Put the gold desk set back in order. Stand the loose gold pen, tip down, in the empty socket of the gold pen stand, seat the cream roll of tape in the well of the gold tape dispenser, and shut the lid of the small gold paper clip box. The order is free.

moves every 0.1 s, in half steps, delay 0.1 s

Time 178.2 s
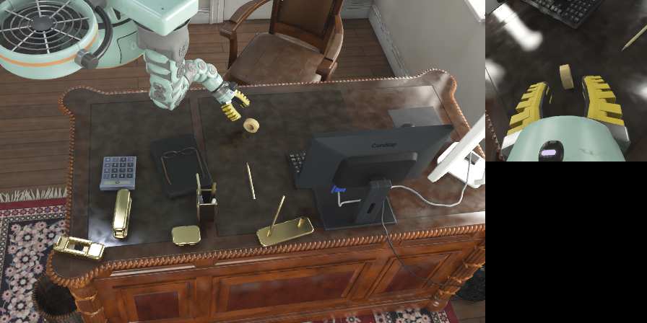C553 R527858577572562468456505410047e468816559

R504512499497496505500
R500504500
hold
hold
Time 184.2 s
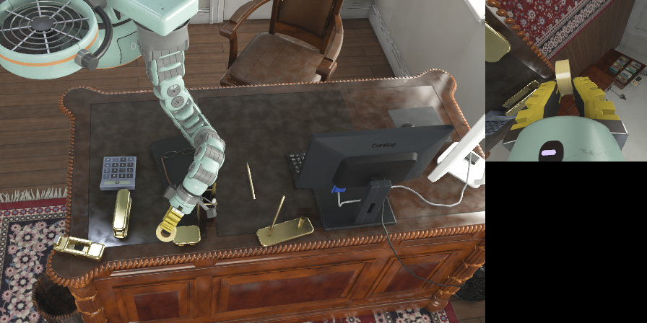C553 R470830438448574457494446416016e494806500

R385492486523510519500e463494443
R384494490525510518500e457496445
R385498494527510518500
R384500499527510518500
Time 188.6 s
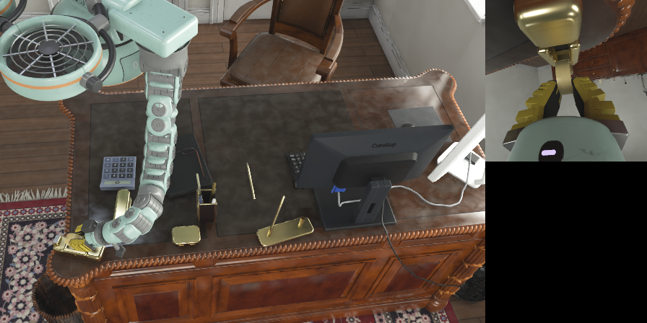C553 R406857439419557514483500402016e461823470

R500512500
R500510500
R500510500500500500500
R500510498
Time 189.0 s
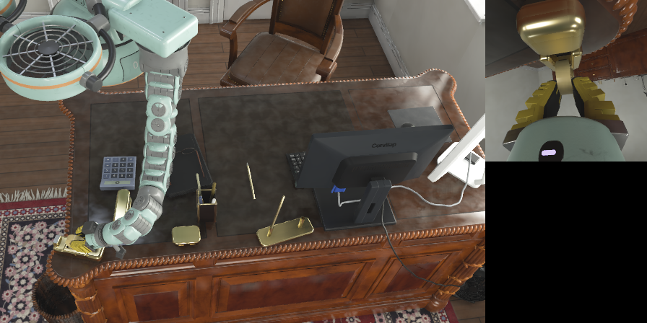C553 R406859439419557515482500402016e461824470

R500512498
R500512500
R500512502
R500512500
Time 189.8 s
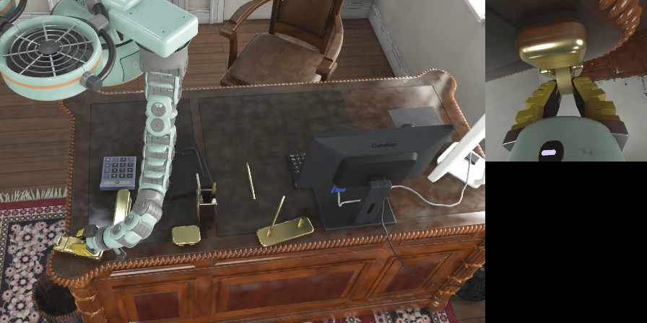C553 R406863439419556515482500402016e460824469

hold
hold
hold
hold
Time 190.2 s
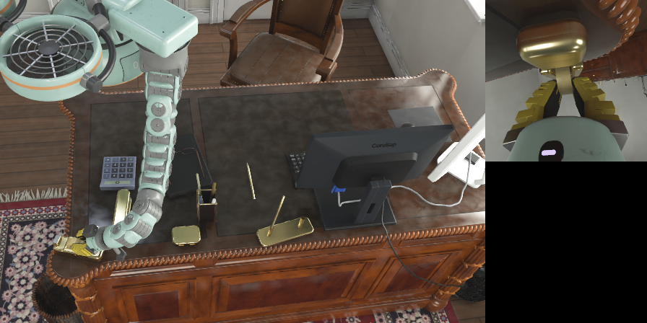C553 R406863439419557515483500402016e460824469

R500500500500500500531
hold
hold
hold
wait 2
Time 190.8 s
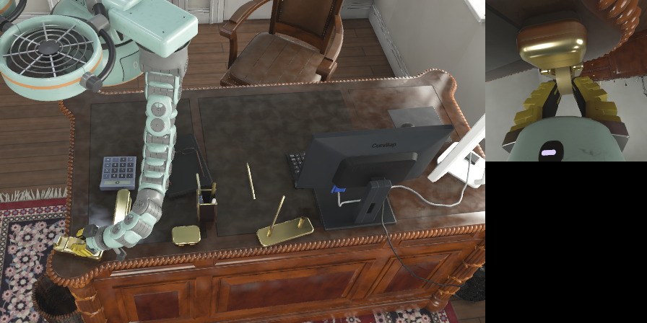C553 R406863439419557515483500402022e460824469

hold
hold
hold
hold
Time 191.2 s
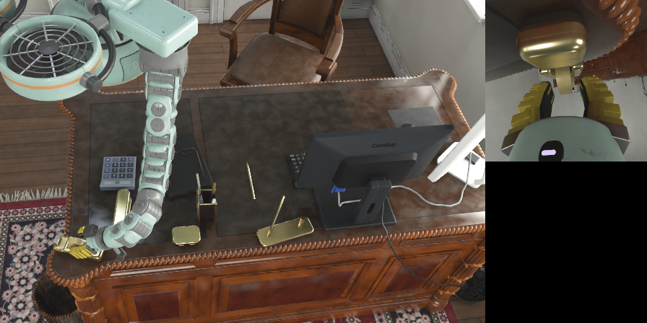C553 R406863439419557515483500402041e460824469

hold
hold
hold
R499500502
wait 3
R512478497
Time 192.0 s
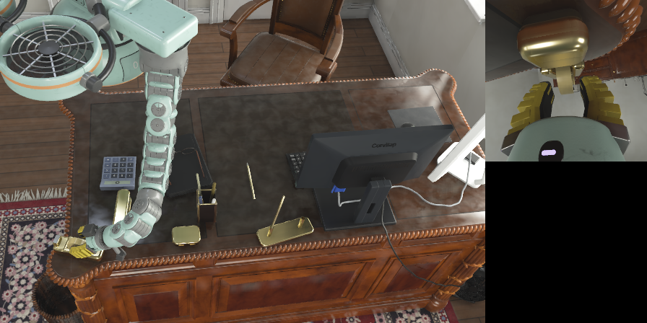C553 R406863439419557515482500402041e460824469

R525458494
R544442487492500494500
R557436481482502488500
R576442472475502482500
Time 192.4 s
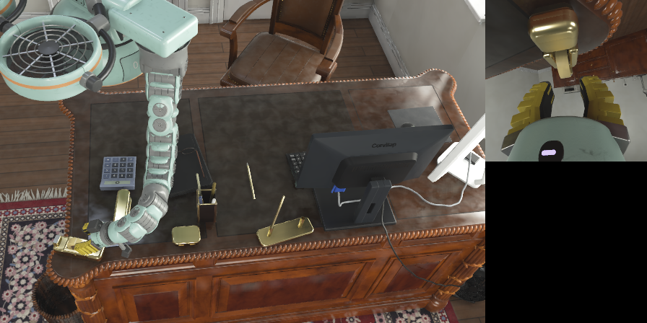C553 R412854438421560512482497402041e464823470

R591456467471502476466
R603466466469504475500e566466493
R608474468471506476500e580460496
R611478474471508476500e582456504
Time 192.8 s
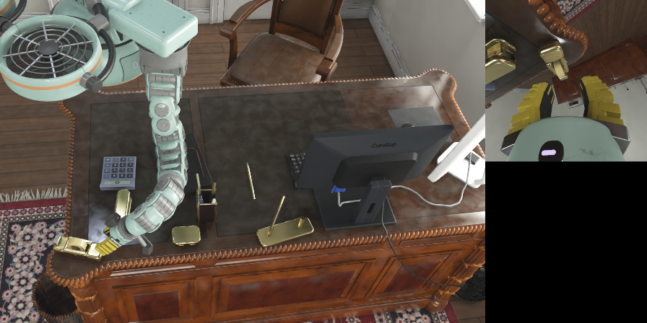C553 R431846431432574500478480405040e474817470

R612480480471508474500e573458512
R612486488471510474500e568464522
R614490496473510476500e566468531
R616496503476512477500
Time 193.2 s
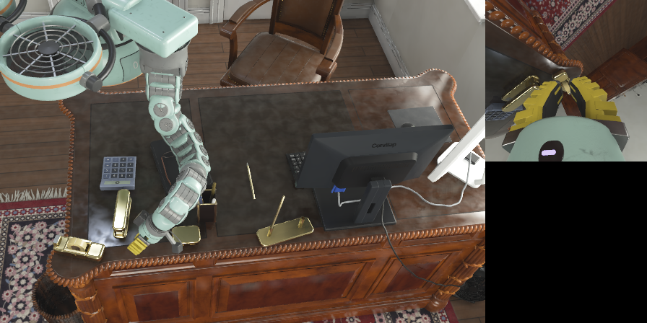C553 R455842428446583487468465412009e490809472

R616498512476512477500
R613502523478514477500
R610504534481516476500
R605506541484518477500
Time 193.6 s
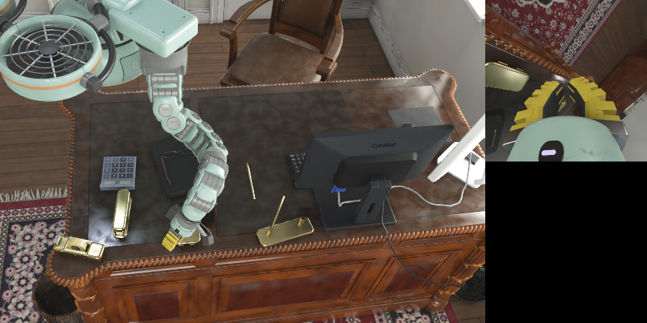C553 R479842431458588477453457423007e503805482

R604508550486518479500
R600510559488520478500
R593512567491520480500
R587514573493520481500
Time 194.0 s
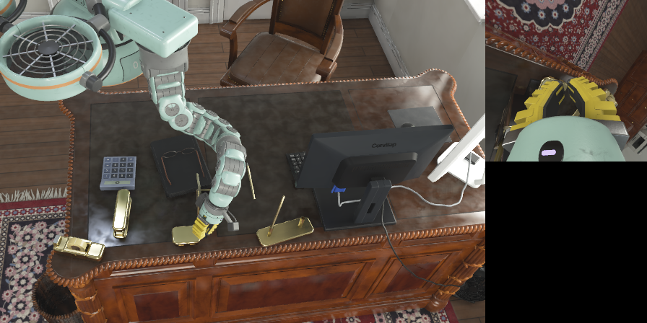C553 R500843443469591473437459435007e512803495

R580516581497522482500e522506569
R574518586499522482500e516504570
R568518590499522482500e512504569
R564520595504522483500e505506569
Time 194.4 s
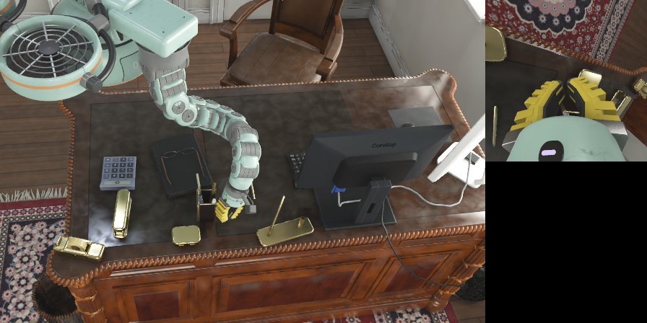C553 R517846460477594474423466447007e517804510

R560520598506524484500
R552522600508524483500e495506563
R547524602508522483500
R541526605511522485500
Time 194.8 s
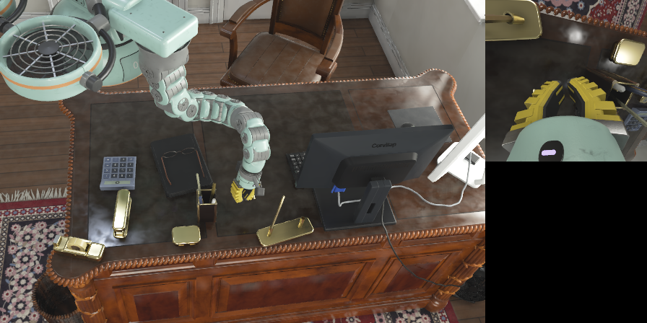C553 R528851481485597480411478459007e517805524

R537528606513524484500e483512554
R533532605514526484500e477516549
R528534600516526483500e474516544
R520536579517524485500e474518529
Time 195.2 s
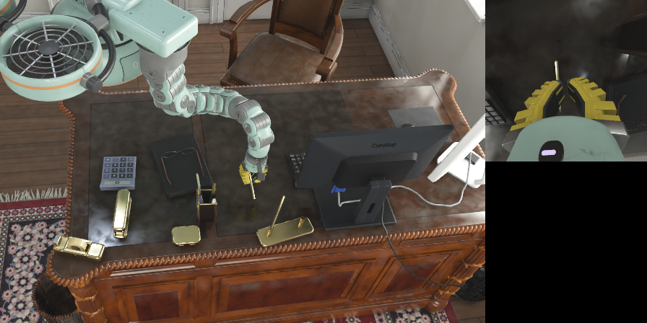C553 R536857503493599491404491474007e513807536

R511534551515520488500e478520512
R504522524e486512503
Re494504501
R502498501501500498500
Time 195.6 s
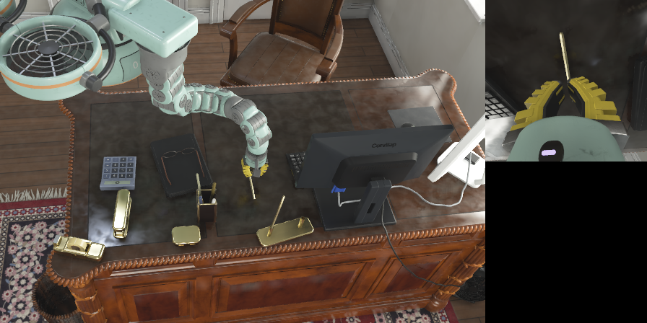C553 R538863512499600500401499485007e509810540

hold
R500502500500500500500
R500512500e500512500
R500526500e500526500
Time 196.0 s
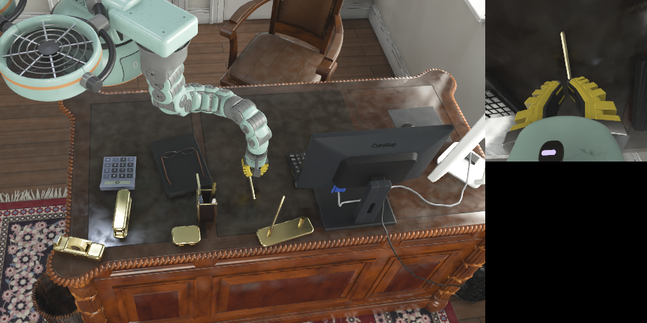C553 R538863512500600500401500485007e509810541

R498538500e500538500
R498538500e500540500
R500530500e500532500
hold
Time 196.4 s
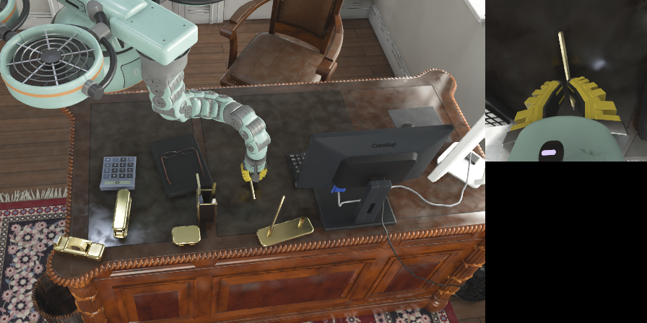C553 R538871512500600500401500485007e509817540

hold
hold
hold
hold
R498504500
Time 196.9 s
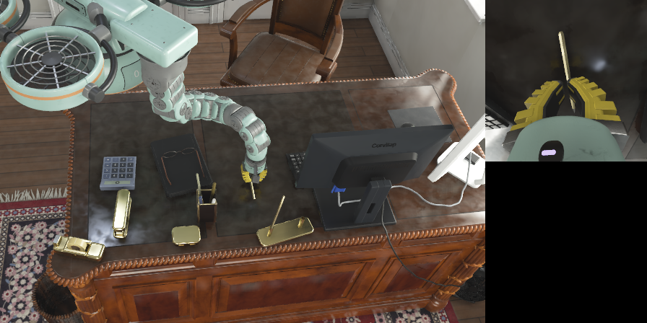C553 R538871512500600500401500485007e509819540

R498508499
R496510499
R496510501
R496510501
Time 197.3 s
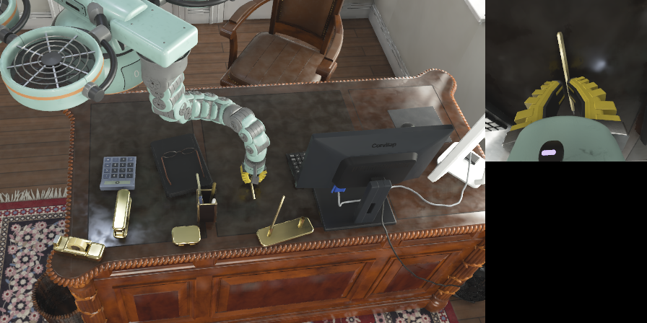C553 R537873512500600500401500485007e508819540

R496510501
R498510499
R498512499
R500512498
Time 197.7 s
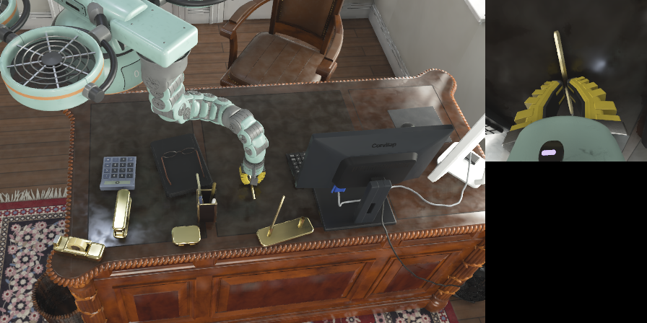C553 R537875513500600500401500485007e507820540

R500510500
R502510500
R500500500
R500500500500500500497
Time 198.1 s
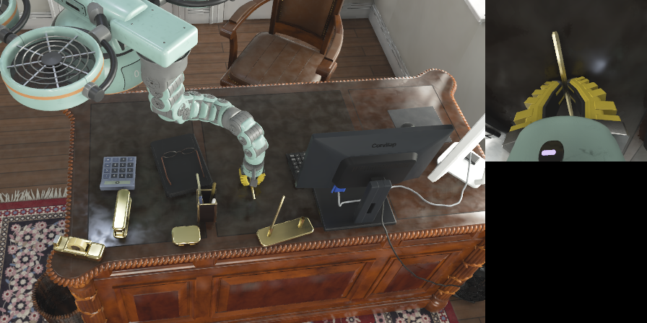C553 R537877512500600500401500485007e507821540

R500500500
hold
hold
hold
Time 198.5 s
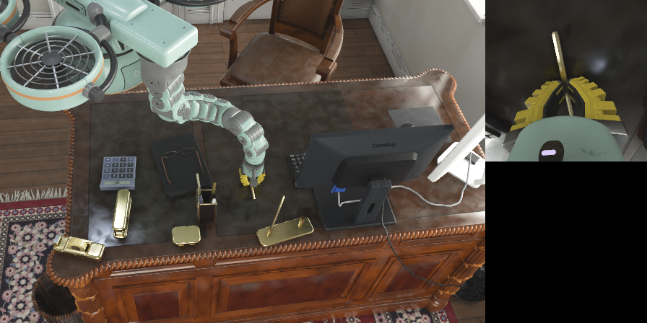C553 R537876512500600500401500485005e507821540

R500502498
R500502484
R497502464500504500500
R489504441500508500500
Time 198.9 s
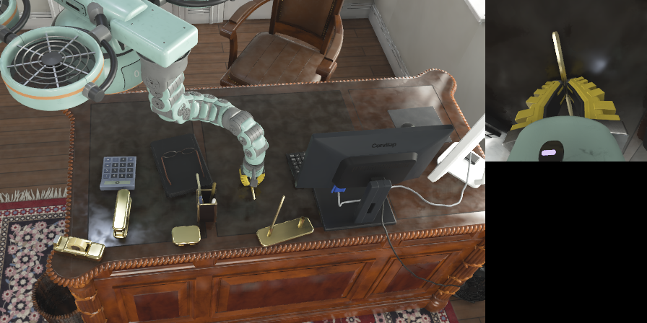C553 R537876512500600500401500485004e508821539

R481504426500510500500
R479504419498510500500
R483504416498512500500
R485504417500516500500
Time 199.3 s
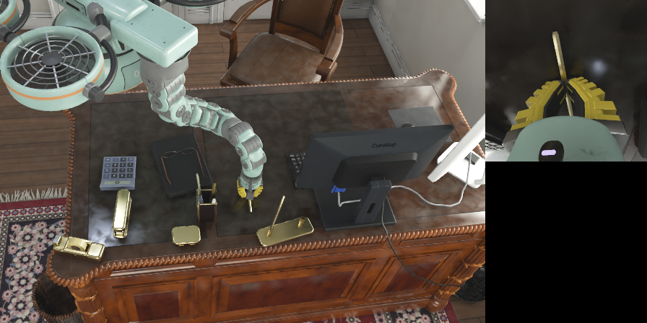C553 R534876498500600500400500491004e509824529

R485504415500520500500
R477504417500522500500
R467504420500522500500
R471504419500518500500
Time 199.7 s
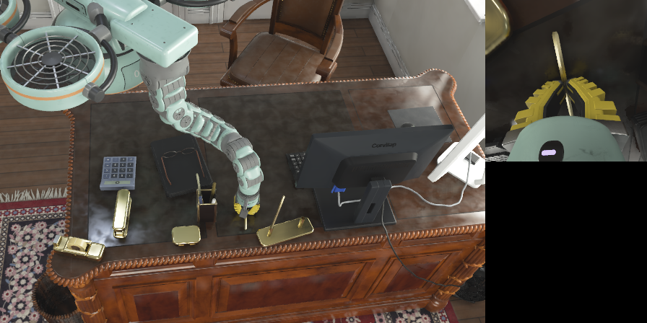C553 R532876480500600500400500505004e511825515

R485504417498510500500
R498504418
R503504423
R504504433500498500500
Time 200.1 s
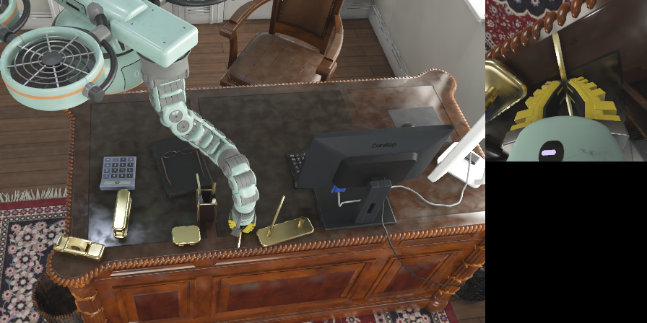C553 R529877464500600500401500513004e510824500

R503504446500496500500
R502504460500496500500
R501504473
R500504484500498498500
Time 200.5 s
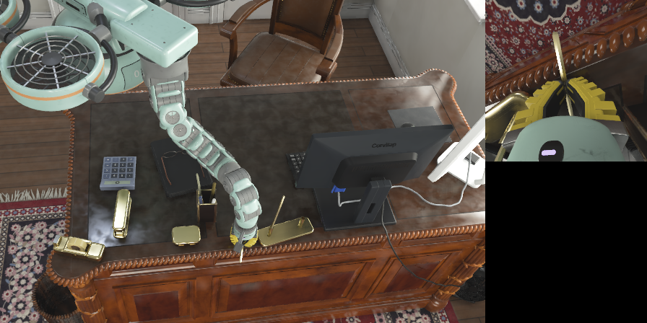C553 R530876452499600501401499511004e509822486

hold
hold
R499506502
R498500500
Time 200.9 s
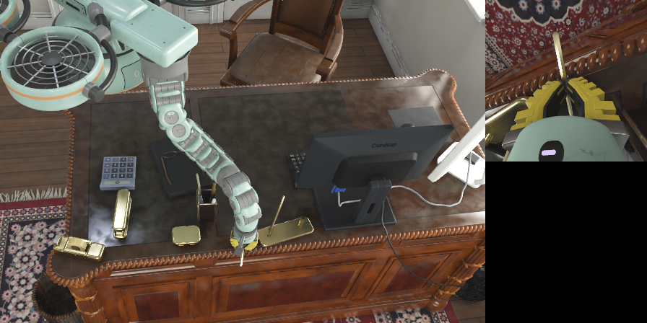C553 R530876449500600500401500510003e508821484

hold
hold
hold
hold
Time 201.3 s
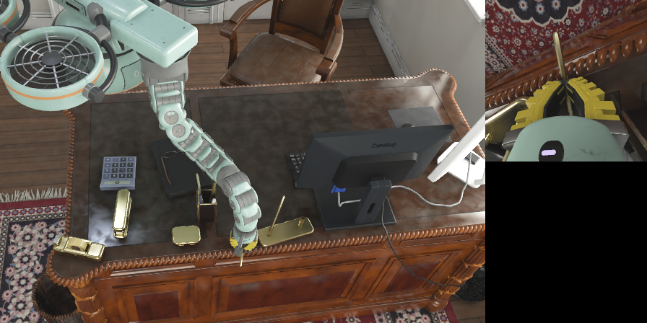C553 R530876449500600500401500510002e508821484

R500504502
R500504502500500500516
hold
hold
